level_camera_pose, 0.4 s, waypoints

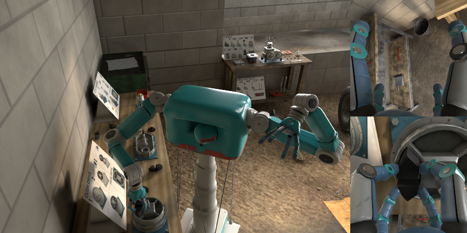R -212 1042 894, 0 100 0, 80 0 -59, 42, tips 0 -27 122, 28 0 122, 0 28 122, -28 0 122. L 362 662 824, -58 61 -54, -60 13 79, 126, tips 0 73 123, 73 0 123, 0 -73 123, -73 0 123. Base. Camera 1161, -2 52 85, 100 3 0
R447760473500600500580500441042t500500500i500500500m500500500r500500500 L591665456442561446440513579126t500500500i500500500m500500500r500500500 B500500500

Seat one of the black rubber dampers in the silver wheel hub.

R447762473500600500580500441027t500508497i490497497m499490497r511497496
